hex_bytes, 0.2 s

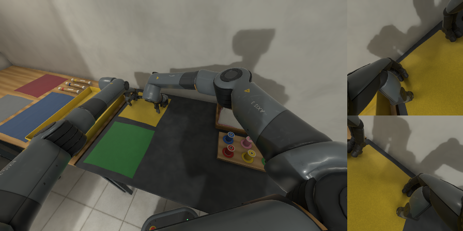R -80 554 557, 0 100 0, 34 0 94, 40, tips 17 18 123, 26 75 124, 6 75 124, -13 40 66. L -266 551 619, -1 100 2, -33 1 -94, 40, tips 17 -19 123, 26 -75 125, 6 -75 125, -13 -40 67. Base. Head -12 48. Camera 554, 0 74 67, 100 0 0

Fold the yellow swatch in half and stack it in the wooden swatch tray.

80A7FA81C80080080095280080080080080080080080080080080080080380182380080080096E800800800800800800800800800800800800800800800800800
